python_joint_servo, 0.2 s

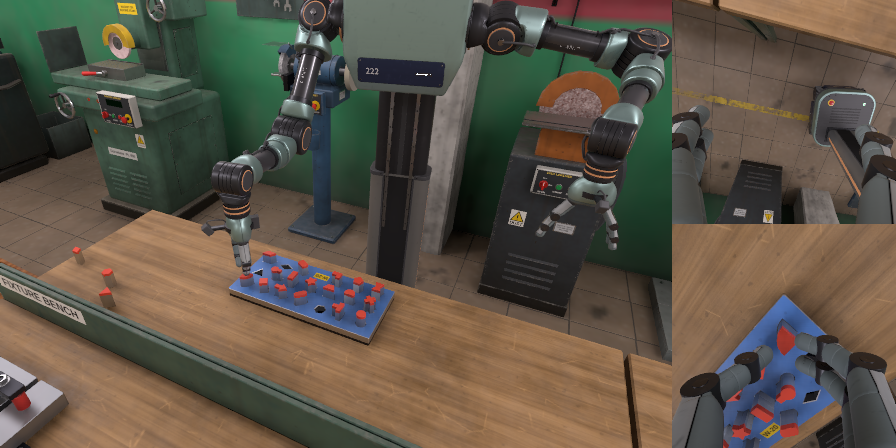R joints 27 6 71 5 -98 143, 559 -282 86, 0 0 -100, -81 -58 0, 19, tips 0 -19 146, 12 18 146, -12 18 147. L joints -23 84 112 -105 71 -67, 369 466 190, 0 0 -100, 0 -100 0, 126, tips 0 75 145, 12 -74 147, -12 -74 147. Torso joints 909. Base. Camera 1302 161 730, -82 -23 -53, -28 96 0
right.servo_j([0.467, 0.102, 1.242, 0.094, -1.708, 2.489])
right.gripper.move(0.019)
right.move_thumb(0.000, -0.019, 0.146)
right.move_index(0.012, 0.018, 0.146)
right.move_middle(-0.012, 0.018, 0.147)
left.servo_j([-0.401, 1.462, 1.959, -1.826, 1.241, -1.162])
left.gripper.move(0.126)
left.move_thumb(0.000, 0.075, 0.145)
left.move_index(0.012, -0.074, 0.147)
left.move_middle(-0.012, -0.074, 0.147)
torso.move(0.909)
base.move(0.000, 0.000, 0.000)

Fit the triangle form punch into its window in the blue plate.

right.servo_j([0.470, 0.104, 1.241, 0.096, -1.714, 2.488])
right.move_thumb(0.000, -0.018, 0.146)
left.servo_j([-0.400, 1.461, 1.959, -1.827, 1.243, -1.163])
